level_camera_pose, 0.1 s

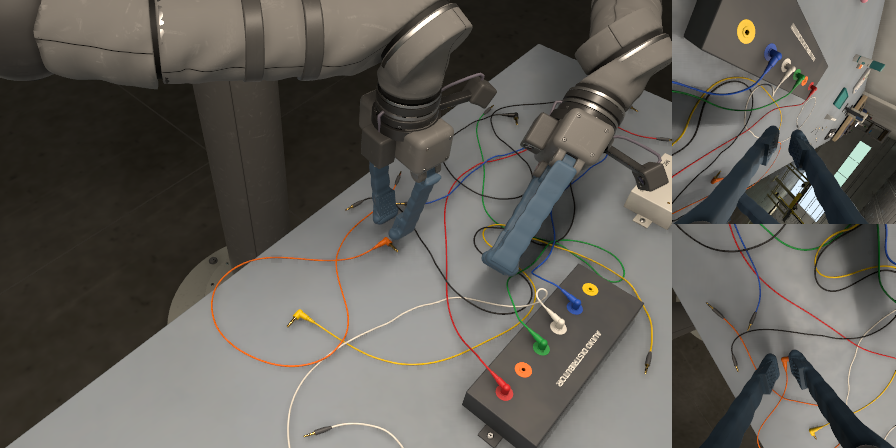R 69 553 496, -1 100 -1, 59 0 -81, 14. L 175 513 404, -52 57 -64, -10 -78 -62, 14. Camera 594, 0 75 66, 100 0 0
R517638374499600499559500419014 L544628351448557436490422438014

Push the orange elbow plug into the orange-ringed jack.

R516639373498600499558500419014
